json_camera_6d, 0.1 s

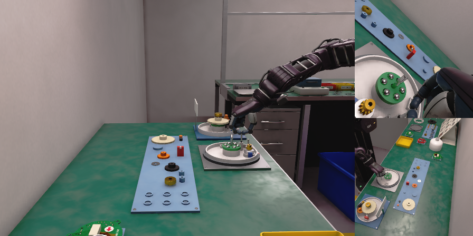R 194 53 898, -6 96 28, -100 -7 5, 0, tips 14 31 90, 16 44 91, 6 38 54, -8 35 49, -18 33 45. Base. Camera 332, -1 -97 -24
{"arm": {"position": [0.194, 0.053, 0.898], "rotation": [-0.066, 0.273, -0.960, -0.996, -0.072, 0.048], "gripper": 0.000, "thumb": [0.014, 0.031, 0.090], "index": [0.016, 0.044, 0.091], "middle": [0.006, 0.038, 0.054], "ring": [-0.008, 0.035, 0.049], "little": [-0.018, 0.033, 0.045]}, "base": [0.000, 0.000, 0.000]}

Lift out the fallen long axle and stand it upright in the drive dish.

{"arm": {"position": [0.194, 0.057, 0.899], "rotation": [-0.066, 0.273, -0.960, -0.996, -0.072, 0.048], "gripper": 0.000, "thumb": [0.016, 0.035, 0.089], "index": [0.017, 0.041, 0.089], "middle": [0.006, 0.038, 0.054], "ring": [-0.008, 0.035, 0.048], "little": [-0.018, 0.033, 0.045]}, "base": [0.000, 0.000, 0.000]}
